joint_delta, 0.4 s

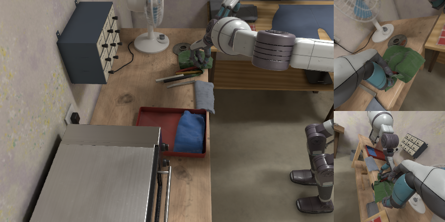R joints 84 87 -61 110 118 -43 -41, 641 -403 1003, 16 19 -97, 62 74 25, 64, tips 21 16 153, 30 100 154, 6 100 154. L joints 125 3 -116 81 76 -47 58, 759 -235 873, -13 7 -99, -85 50 15, 3, tips 21 -43 153, 30 -66 155, 6 -68 154. Torso joints 435. Base. Camera 791 1004 1855, 9 -67 -74, -100 -9 -4

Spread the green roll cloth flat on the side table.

R499499499499499500500499t500501500i500500500m500500500 L505503489514475520518497t500492500i500505499m500508500 T501 B500500500
